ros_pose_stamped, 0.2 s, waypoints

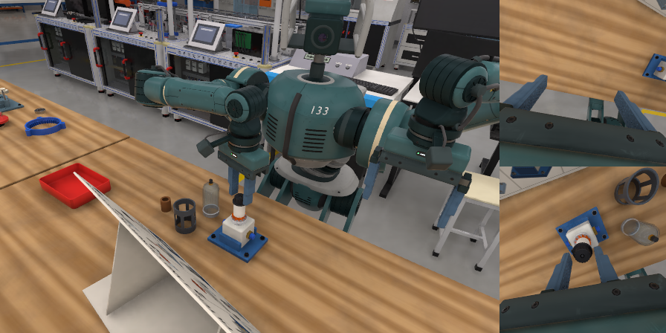R 379 9 141, 1 0 -100, -23 -97 0, 37. L 347 319 244, 0 0 -100, 0 -100 0, 110. Base. Camera 852 328 560, -72 -46 -52, -56 82 6
right_pose: {position: {x: 0.3788, y: 0.0089, z: 0.1413}, orientation: {x: -0.993, y: 0.117, z: -0.004, w: 0.001}}
right_gripper: {position: 0.0372}
left_pose: {position: {x: 0.3466, y: 0.3186, z: 0.2443}, orientation: {x: -1.000, y: -0.001, z: 0.000, w: 0.000}}
left_gripper: {position: 0.1100}
base: {forward: 0.0000, left: 0.0000, turn_left: 0.000}

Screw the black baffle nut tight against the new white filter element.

right_pose: {position: {x: 0.3788, y: 0.0089, z: 0.1413}, orientation: {x: -0.992, y: -0.123, z: -0.004, w: 0.001}}
left_pose: {position: {x: 0.3467, y: 0.3184, z: 0.2442}, orientation: {x: -1.000, y: -0.001, z: 0.000, w: 0.000}}
base: {forward: 0.0000, left: 0.0001, turn_left: 0.000}
